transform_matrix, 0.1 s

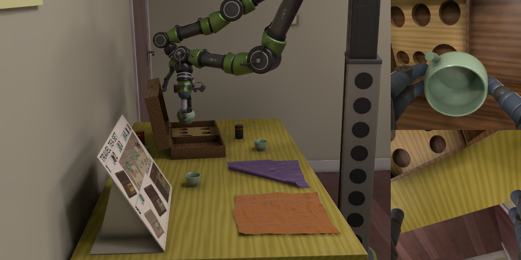R 663 -163 187, 0 0 -100, 100 0 0, 126, tips 0 -75 146, 12 74 147, -12 74 147. L 566 92 133, 5 -24 -97, -17 95 -25, 66, tips 0 43 145, 12 -40 147, -12 -40 147. Base. Camera 38 1962 619, 24 -93 -27, -97 -24 -3
right matrix: 0.000 1.000 -0.003 0.663 1.000 0.000 -0.001 -0.163 -0.001 -0.003 -1.000 0.187; gripper: 0.126; thumb: 0.000 -0.075 0.146; index: 0.012 0.074 0.147; middle: -0.012 0.074 0.147
left matrix: -0.984 -0.169 0.050 0.566 -0.176 0.954 -0.243 0.092 -0.007 -0.248 -0.969 0.133; gripper: 0.066; thumb: 0.000 0.043 0.145; index: 0.012 -0.040 0.147; middle: -0.012 -0.040 0.147
base: 0.000 0.000 0.000

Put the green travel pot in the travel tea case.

right matrix: 0.000 1.000 -0.002 0.663 1.000 0.000 -0.001 -0.163 -0.001 -0.002 -1.000 0.188
left matrix: -0.993 0.121 -0.007 0.571 0.121 0.982 -0.143 0.066 -0.010 -0.143 -0.990 0.142; gripper: 0.051; thumb: 0.000 0.029 0.143; index: 0.012 -0.029 0.146; middle: -0.012 -0.029 0.146
